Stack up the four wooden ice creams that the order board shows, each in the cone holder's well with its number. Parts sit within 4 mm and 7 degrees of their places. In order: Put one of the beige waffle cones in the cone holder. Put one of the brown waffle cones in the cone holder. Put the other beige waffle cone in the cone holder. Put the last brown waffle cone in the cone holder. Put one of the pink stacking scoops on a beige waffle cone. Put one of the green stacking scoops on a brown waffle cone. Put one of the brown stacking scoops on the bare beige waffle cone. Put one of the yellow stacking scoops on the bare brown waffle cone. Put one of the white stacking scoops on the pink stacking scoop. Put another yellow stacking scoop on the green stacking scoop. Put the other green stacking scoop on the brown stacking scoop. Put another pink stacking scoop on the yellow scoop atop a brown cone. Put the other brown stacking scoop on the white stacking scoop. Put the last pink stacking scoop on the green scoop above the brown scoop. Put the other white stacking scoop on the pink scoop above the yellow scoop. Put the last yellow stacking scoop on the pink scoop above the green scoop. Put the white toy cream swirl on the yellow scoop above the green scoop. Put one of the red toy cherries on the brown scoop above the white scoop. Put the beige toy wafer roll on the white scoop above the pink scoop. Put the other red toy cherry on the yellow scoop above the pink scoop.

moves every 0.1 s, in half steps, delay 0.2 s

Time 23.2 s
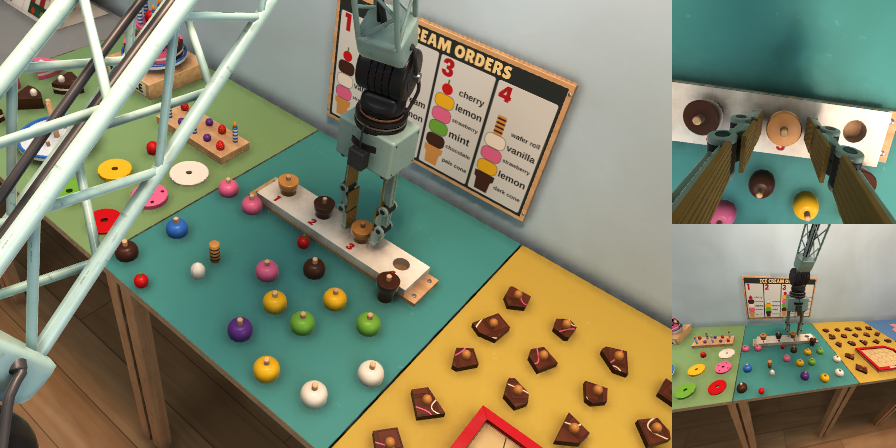C542 R531704476500600500576500435056e503518421

R526444427498500501503
R533472407498500501503
R535502400
R534522401
R529530421
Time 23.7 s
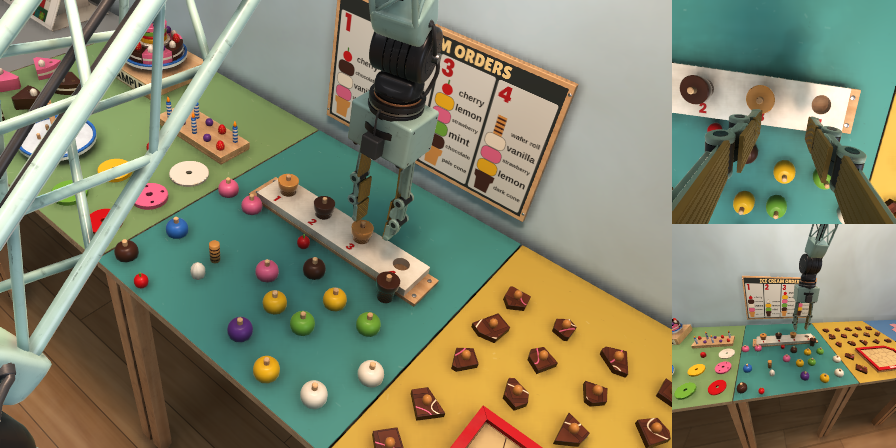C542 R536690462500600501576500435059e506503410

R519534447
R509526472
R502514490
hold
hold
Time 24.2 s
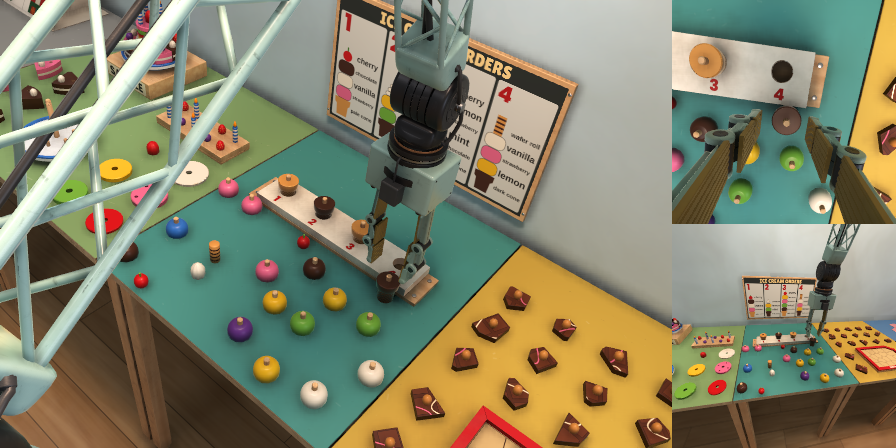C542 R542697444500600501576501435059e515504404

R500500500
R502512499
R503532497
R503544497
R502540499
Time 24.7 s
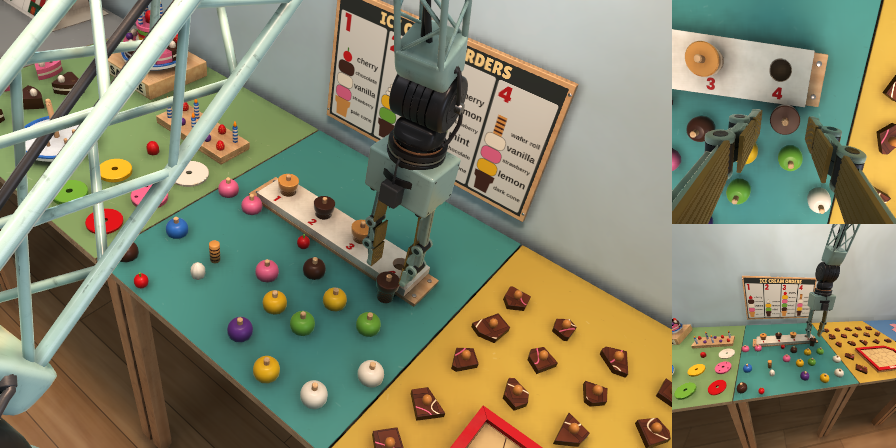C542 R542698444500600500576500435059e515505405

R499528498
R500518500
R500508500
hold
R499502498500500500473
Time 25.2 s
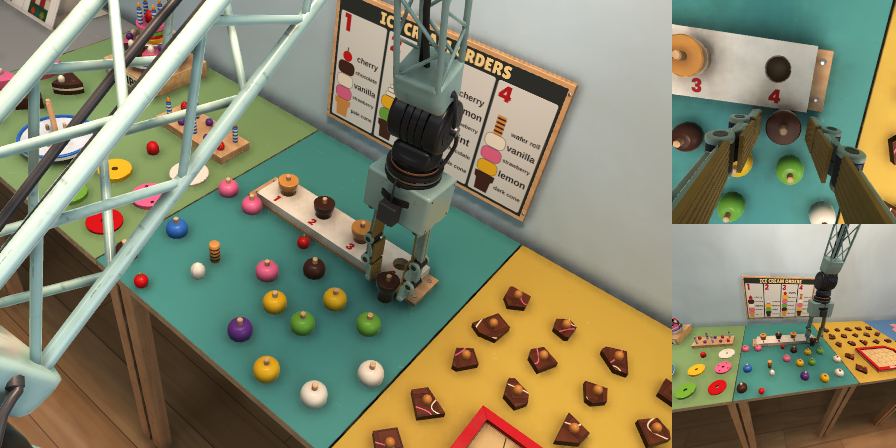C542 R542707443500600500576500435059e518512408

hold
R500500500
hold
hold
hold
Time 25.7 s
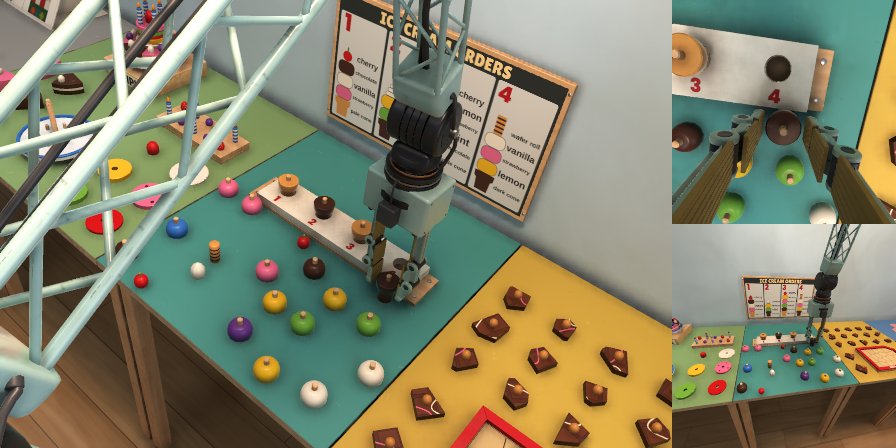C542 R542707443500600500576500435046e518512409

hold
hold
R500474500
R501448504
R508428519
R518434539
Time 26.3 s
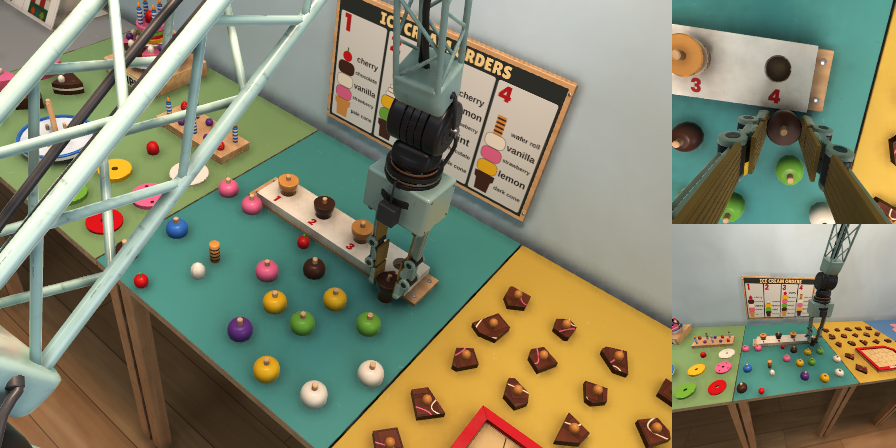C542 R542706443500600500576500435041e518511408

R529464561
R535498572
R529528561
R516532536
R507522515
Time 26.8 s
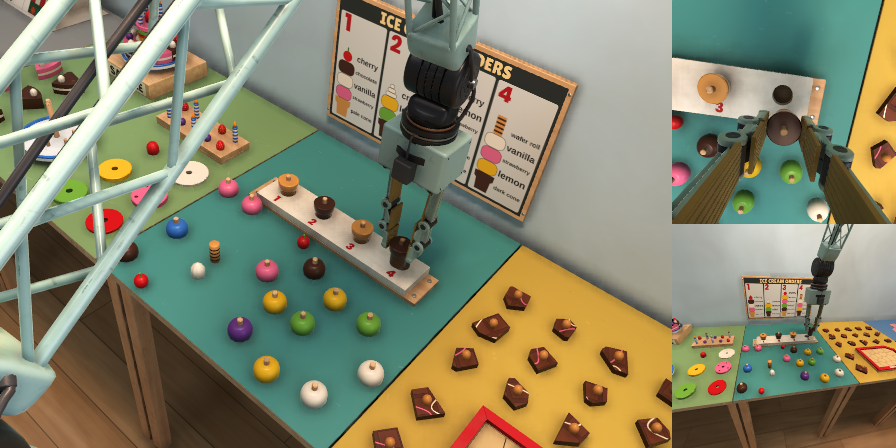C542 R547693455499600499576500435041e515507407

hold
R500500500
hold
R500502500
R500510500
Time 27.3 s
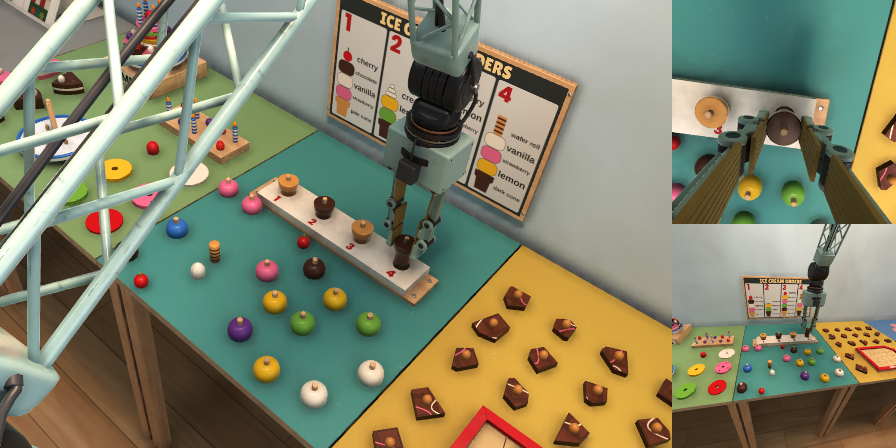C542 R550698459500600500576500435041e516512409

R500520500
R500528500
R500528500
R500522500
R500514500
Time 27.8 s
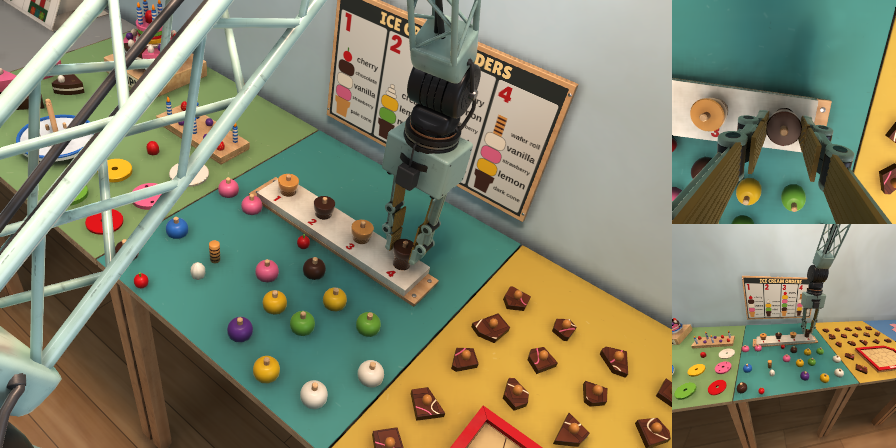C542 R550701459500600500576500435041e517515411

hold
hold
R501502502500500500515
hold
hold
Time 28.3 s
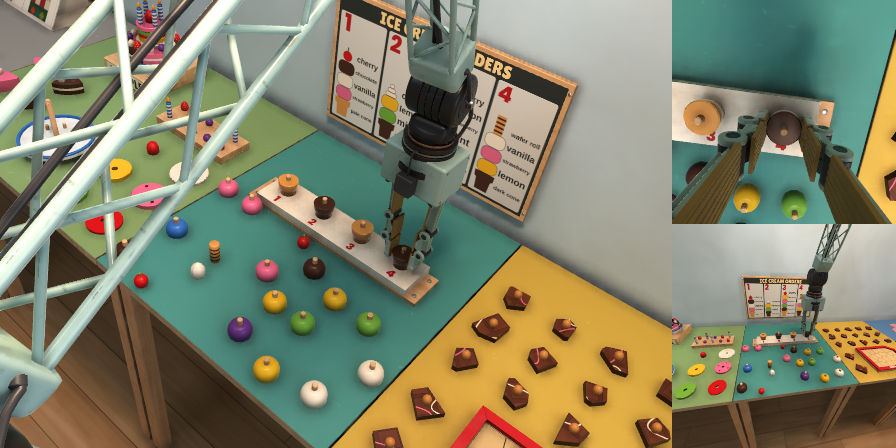C542 R550705459500600500576500435041e518517412

hold
R499496498
R500476500
R497452503
R477438513
